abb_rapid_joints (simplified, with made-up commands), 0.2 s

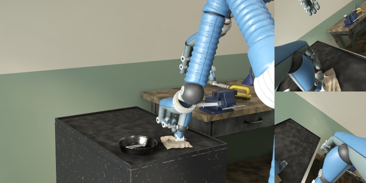R joints 138 7 59 99 97 60 -93, 654 68 268, 0 0 -100, 100 0 0, 154, tips 26 -17 196, 37 167 199, 7 168 200, -22 168 194. L joints 137 -13 -10 137 156 -59 -161, 596 224 36, 28 -8 -96, -92 25 -30, 6, tips 29 -52 177, 32 -97 179, 11 -70 120, -19 -65 106. Torso joints 329. Camera -812 1315 618, 82 -53 -22, -54 -84 2
T_ROB_R: MoveAbsJ [137.5,7.2,59.3,98.8,96.8,59.8,-93.2], v10, fine, tool0;
T_ROB_R: g_MoveTo 153.6;
T_ROB_R: Set_thumb [26.3,-17.3,196.4];
T_ROB_R: Set_index [37.1,167.0,198.5];
T_ROB_R: Set_middle [7.0,167.8,199.6];
T_ROB_R: Set_ring [-22.1,168.4,193.7];
T_ROB_L: MoveAbsJ [136.9,-13.3,-9.8,137.3,156.3,-59.5,-161.2], v10, fine, tool0;
T_ROB_L: g_MoveTo 5.5;
T_ROB_L: Set_thumb [29.3,-51.7,176.5];
T_ROB_L: Set_index [32.2,-96.6,178.8];
T_ROB_L: Set_middle [10.8,-69.7,119.6];
T_ROB_L: Set_ring [-18.5,-64.7,106.2];
Set_torso [328.9];

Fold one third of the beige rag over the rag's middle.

T_ROB_R: MoveAbsJ [137.5,7.2,59.3,98.7,96.7,59.8,-93.2], v10, fine, tool0;
T_ROB_L: MoveAbsJ [141.1,-10.7,-9.1,129.2,147.5,-41.4,-154.4], v200, fine, tool0;
T_ROB_L: g_MoveTo 3.7;
T_ROB_L: Set_thumb [29.3,-53.2,176.3];
T_ROB_L: Set_index [32.0,-96.2,178.7];
T_ROB_L: Set_middle [10.8,-70.2,119.6];
T_ROB_L: Set_ring [-18.5,-64.6,106.2];
